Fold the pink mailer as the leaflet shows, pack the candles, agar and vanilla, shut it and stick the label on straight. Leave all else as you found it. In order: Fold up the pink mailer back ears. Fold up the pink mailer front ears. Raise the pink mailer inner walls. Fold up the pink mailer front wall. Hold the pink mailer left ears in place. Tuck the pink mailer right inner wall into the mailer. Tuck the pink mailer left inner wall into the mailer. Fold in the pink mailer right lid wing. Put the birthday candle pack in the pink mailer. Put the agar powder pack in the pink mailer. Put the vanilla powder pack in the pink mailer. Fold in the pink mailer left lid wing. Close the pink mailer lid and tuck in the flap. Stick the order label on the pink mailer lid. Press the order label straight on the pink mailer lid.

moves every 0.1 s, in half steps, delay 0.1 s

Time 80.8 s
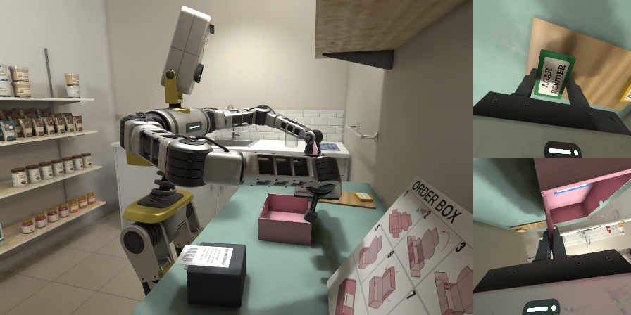C512 R553567437513557581402498518007e475527379 L580590534500600500595500469056e529514581

L486464489
L471428476500504500500e491464509
L457420465500526500500
L445438458501550502500
L434464449501562502500
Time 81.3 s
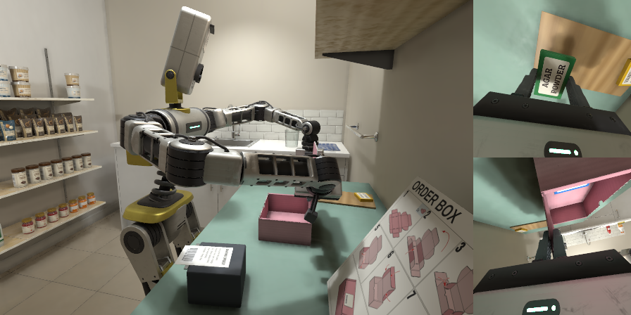C512 R553567437513557581402498518007e475527379 L574578529500600499592500461056e527509582

L427484444500564500500
L424496438500564500500
L425500436500564500500
L435502429501564502500e521490459
L446500419499562503500e526486443
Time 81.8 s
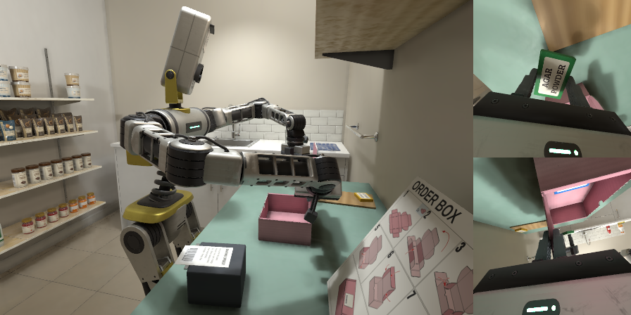C512 R553567437513557581402498518007e475527379 L555573514501600500554500416056e528506580

L463498412498562501500
L475500406498562501500
L483502404500562500500
L485500403500560500500
L483502404500542500500
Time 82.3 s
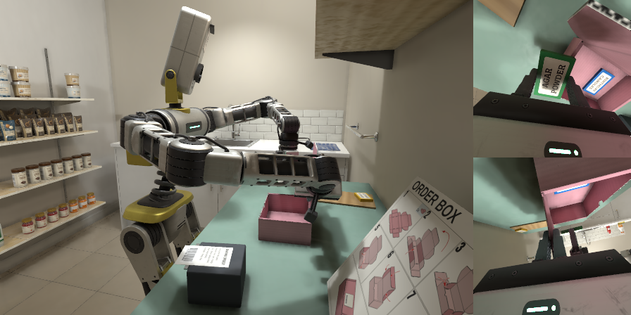C512 R553567437513557581402498518007e475527379 L545573490500600500498500400056e535505560

L484512410497522499500e509504412
L489540430497508499500
L495570456
L497590479
L499592494
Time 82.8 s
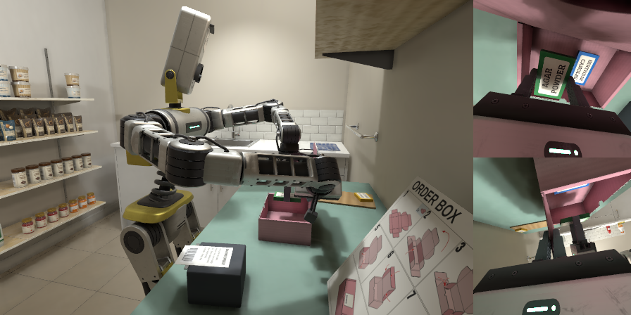C512 R553567437513557581402498518007e475527379 L542582470499600500477500403056e538509539

L500568500
L501540502
L501520502
L501510502
L498504501
